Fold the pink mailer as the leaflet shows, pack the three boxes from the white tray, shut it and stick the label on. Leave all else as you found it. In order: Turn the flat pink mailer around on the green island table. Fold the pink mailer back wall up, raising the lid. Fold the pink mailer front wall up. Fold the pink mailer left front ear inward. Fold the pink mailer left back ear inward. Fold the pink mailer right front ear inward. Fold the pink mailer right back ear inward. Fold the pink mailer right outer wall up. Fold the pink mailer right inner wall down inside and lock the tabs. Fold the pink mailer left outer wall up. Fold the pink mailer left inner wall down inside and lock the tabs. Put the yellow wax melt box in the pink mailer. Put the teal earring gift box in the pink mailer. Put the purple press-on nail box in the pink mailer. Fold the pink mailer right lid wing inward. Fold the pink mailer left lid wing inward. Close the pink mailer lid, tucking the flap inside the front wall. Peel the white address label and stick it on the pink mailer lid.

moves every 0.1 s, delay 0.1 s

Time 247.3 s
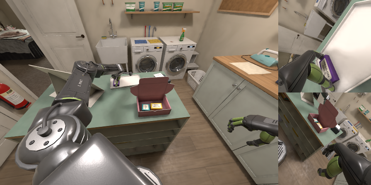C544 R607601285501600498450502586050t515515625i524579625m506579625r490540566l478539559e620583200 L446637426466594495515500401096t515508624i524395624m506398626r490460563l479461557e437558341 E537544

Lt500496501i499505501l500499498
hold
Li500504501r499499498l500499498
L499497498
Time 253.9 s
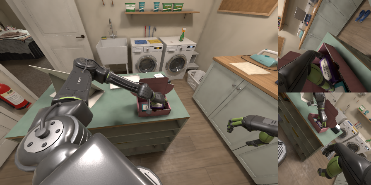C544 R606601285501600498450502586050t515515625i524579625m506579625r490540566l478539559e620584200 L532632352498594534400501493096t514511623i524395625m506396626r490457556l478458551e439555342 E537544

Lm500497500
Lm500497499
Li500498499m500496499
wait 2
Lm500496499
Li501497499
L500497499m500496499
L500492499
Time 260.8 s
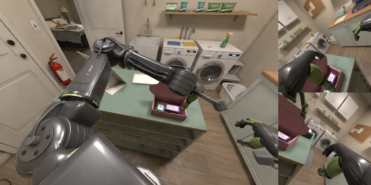C544 R607600287512592538533460585050t515515625i524579625m506579625r490540566l478539559e614595183 L561584320517598513423522440096t515512623i524394624m507394625r490459566l479461560e467535340 E537544

B506473573
B506475568
B506477562
B504479554
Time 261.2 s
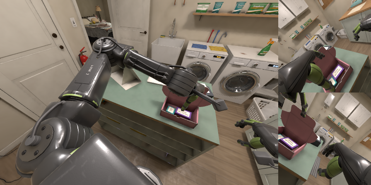C544 R607600287512592538533460585050t515515625i524579625m506579625r490540566l478539559e611595181 L561584320517598513423522440096t515512623i524394624m507394625r490459566l479461560e469535342 E537544

B503483545
B502487535
B502491523
B501496511
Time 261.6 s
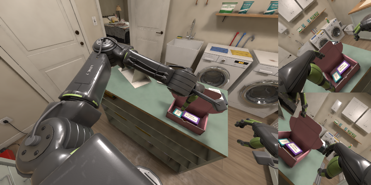C544 R607600287512592538533460585050t515515625i524579625m506579625r490540566l478539559e611595181 L561584320517598513423522440096t515512623i524394624m507394625r490459566l479461560e468535341 E537544

hold
hold
hold
hold
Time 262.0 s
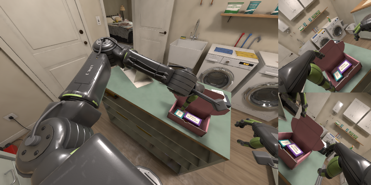C544 R607599287512592538533460585050t515515625i524579625m506579625r490540566l478539559e611595180 L561584319517598513423522440096t515512623i524394624m507394625r490459566l479461560e469535341 E537544

hold
hold
hold
hold
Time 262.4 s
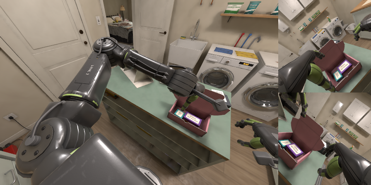C544 R607600287512592538533460585050t515515625i524579625m506579625r490540566l478539559e611595180 L561584319517598513423522440096t515512623i524394624m507394625r490459566l479461560e469535341 E537544

E496500
E476503
E445507
E412511
E391514
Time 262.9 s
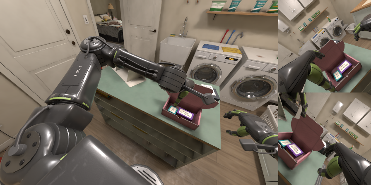C545 R594599307504592540517460590050t515515625i524579625m506579625r490540566l478539559e618594202 L543583330514598516435522427096t515512623i524394624m507394625r490459566l479461560e448535334 E526545

E387514
E403512
E436508
hold
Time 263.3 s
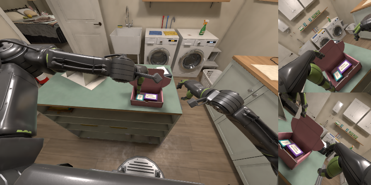C549 R551598340487592538476460588050t515515625i524579625m506579625r490540566l478539559e618593257 L494582339506598521473522406096t515512623i524394624m507394625r490459566l479461560e408534302 E501549

hold
hold
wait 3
Li500501501
Lt511493502i500496499m500498500r500501501
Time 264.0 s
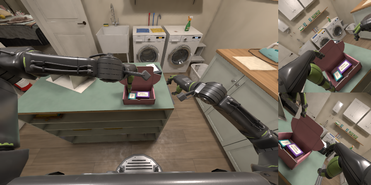C549 R548598342486592537474460588050t515515625i524579625m506579625r490540566l478539559e617593260 L492582339505598521476522405096t515512623i524394624m507394625r490459566l479461560e406534300 E499549

Lt543467499i501488494m499488498r500501512l500501503
Lt559437483i502472483m499475494r497485542l498496523
Lt546414463i503465474m498465486r493437552l490467543
Lt502413452i502475480m498470484r492402524l482424528
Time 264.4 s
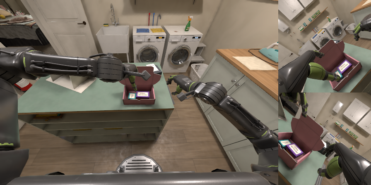C549 R548598342486592537474460588050t515515625i524579625m506579625r490540566l478539559e617593260 L492582339505598521476522405071t576456610i525371611m505369619r487446608l478458584e406534300 E499549

Lm499479484r495411491l483421503
Li500496495m500489490l488448483
Lt492492494i500498497m500494494
Ri500501500 Lt495497498i501495494r500495495l499495494
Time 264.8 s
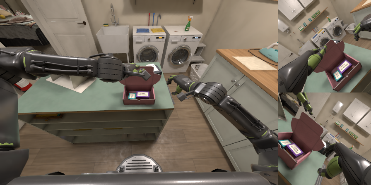C549 R548598342486592537474460588050t515515625i524579625m506579625r490540566l478539559e617593260 L492582339505598521476522405029t559399575i526362603m504348604r482358601l461380589e406534300 E499549

Rt510505501i501508500m500503501 Lm500499499
Rt536522496i501524498m500517503r500499512l501499503 Lt498499500
Rt552545481i502543488m499545497r498516541l498504525
Rt544563464i502550478m498562482r492563552l490534544
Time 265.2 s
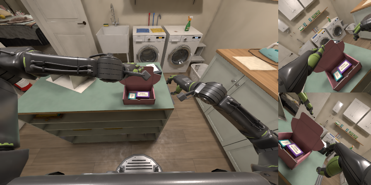C549 R548598342486592537474460588052t549533622i525602623m506598628r490539581l477537566e617593260 L492582339505598521476522405029t556397574i527360601m504346602r482355597l460377585e406534300 E499549

Rt509569454i501536479r493598524l485572531 Li500497496
Rt488550465m499525485r495589491l484580501
Rt484527480i500507493m500510491l486553482
Rt493508494i501506493m500508493r500515487
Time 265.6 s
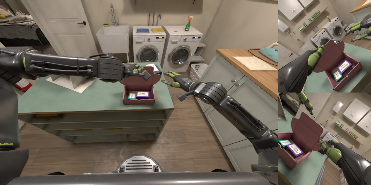C549 R548598342486592537474460588026t559602575i526638602m505647608r483640602l462618590e617593260 L492582339505598521476522405029t556396575i526360601m504346602r482355597l460377585e406534300 E499549

Rt496502500m500506494r500504495
L500497503
Rt498501500 L501496508
Rt501500499 L502495517
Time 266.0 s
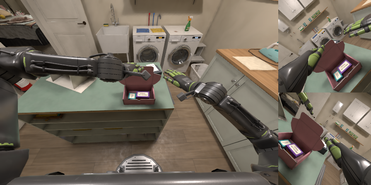C549 R548598342486592537474460588030t556603575i527643597m505653603r483644598l460623585e617593260 L492582340505598521476522405029t556396575i526360601m504346602r482355597l460377585e406533300 E499549

L502496525
Rt501500500 L503499530501500500500
Rt499500500 L503501531
L502502525e506502504
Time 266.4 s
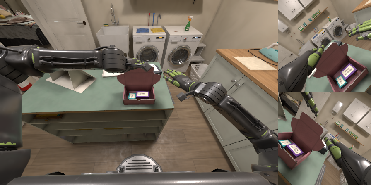C549 R548598342486592537474460588030t558603574i527643597m505653602r483644597l460623585e617593260 L494581351505598521476522405029t556396575i526360601m504346602r482355597l460377585e410535302 E499549

Rt501500500 L501501516501500499500
Rt499501500 L500499507
Rt498501500 L499499501
Rt500500501
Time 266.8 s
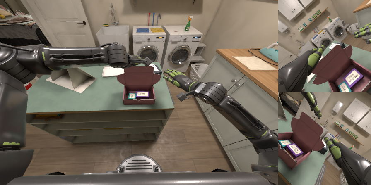C549 R548598341486592537474460588029t557604574i527643597m505653602r483644597l460623585e617593260 L494582358506597522476522406029t556396575i526360601m504346602r482355597l460377585e411535303 E499549

L499499499
hold
Rt498501500 L499502497
L500504494
L500508491
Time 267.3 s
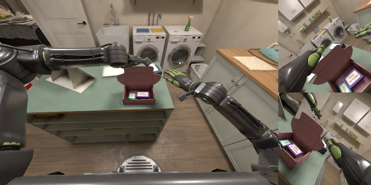C549 R548598342486592537474460588030t556603575i527643597m505653602r483644597l460623585e617593260 L495583357506597522476523406029t556396575i526360601m504346602r482355597l460377585e411536303 E499549

Rt501500500 L499511488
L499513487500501500500
Rt499500500 L500514487501501500500
Rt497501500 L500514488504500499500
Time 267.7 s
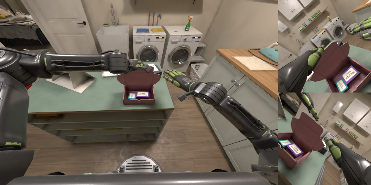C549 R548598342486592537474460588030t557603575i527643597m505653602r483644597l460623585e617593260 L495588353506597522475523406029t556396575i526360601m504346602r482355597l460377585e410539303 E499549

L500515489507500498500
Rt496502500 L499518491510500498500i501498496e498516501
Rt501500500 L499521494513500497500i501498497e498520501
L500521497514500497500
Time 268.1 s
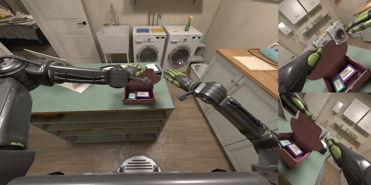C549 R548598342486592537474460588028t554605575i527643597m505653602r483644597l460623585e617593260 L495594350509593535476537410030t556396575i527357598m504346602r482355597l460377585e408546304 E499549

L500522498513500497500i500499497
Rt502499500 L500522500514500497500i500500498
L500524502514499497500i500500498
Rt500500499 L500526504513499497500i500503502e506530500
